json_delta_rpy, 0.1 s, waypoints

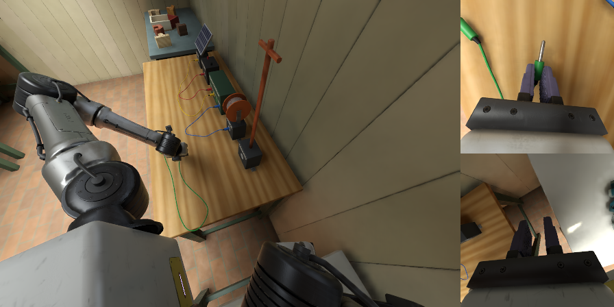R 296 -30 337, 43 -21 -88, -44 -90 0, 23. L 159 537 46, 12 37 -92, 95 -32 0, 13. Base. Head 63 57. Camera 192 62 679, 25 48 -84, 89 -45 0

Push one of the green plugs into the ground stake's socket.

{"right": {"position": {"x": 0.0, "y": -0.2, "z": 0.0}, "rotation": {"roll": 0.0, "pitch": 0.5, "yaw": 0.6}}, "left": {"position": {"x": 38.5, "y": -19.9, "z": 7.1}, "rotation": {"roll": 0.0, "pitch": 0.1, "yaw": -18.3}, "grip": 0.00}, "base": {"forward": -0.3, "left": -0.3, "turn_left": 0.1}, "head": {"pan": -0.4, "tilt": -0.2}}
